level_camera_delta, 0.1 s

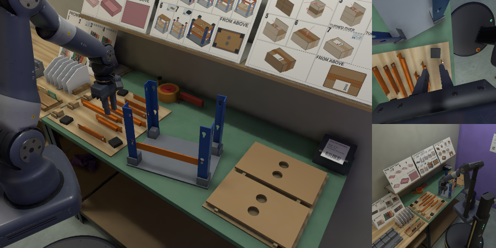R -271 644 907, 0 100 0, -49 0 -87, 26. Base. Camera 817, 1 62 79, 100 -2 0

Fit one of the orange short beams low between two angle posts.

R464537515500504501500 B500500500
